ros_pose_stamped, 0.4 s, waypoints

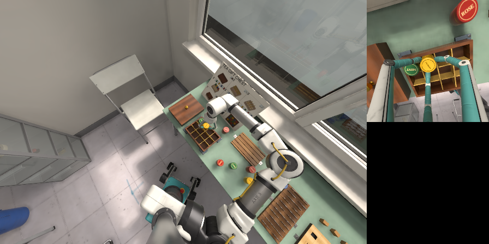R 600 26 55, 0 0 -100, -93 -36 0, 39, tips 0 -25 199, 23 13 199, -22 13 199. Base. Camera 261 23 906, 31 18 -93, 49 -87 0
pose: {position: {x: 0.6001, y: 0.0259, z: 0.0550}, orientation: {x: 0.826, y: -0.564, z: -0.001, w: 0.001}}
gripper: {position: 0.0389}
thumb: {thumb_x: 0.0000, thumb_y: -0.0252, thumb_z: 0.1988}
index: {index_x: 0.0230, index_y: 0.0134, index_z: 0.1990}
middle: {middle_x: -0.0221, middle_y: 0.0131, middle_z: 0.1992}
base: {forward: 0.0000, left: 0.0000, turn_left: 0.000}

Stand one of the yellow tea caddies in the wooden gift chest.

pose: {position: {x: 0.5998, y: 0.0259, z: 0.0525}, orientation: {x: 0.826, y: -0.563, z: -0.001, w: 0.000}}
gripper: {position: 0.0449}
thumb: {thumb_x: 0.0000, thumb_y: -0.0286, thumb_z: 0.1990}
index: {index_x: 0.0256, index_y: 0.0155, index_z: 0.1992}
middle: {middle_x: -0.0251, middle_y: 0.0146, middle_z: 0.1994}
base: {forward: 0.0002, left: 0.0001, turn_left: 0.000}
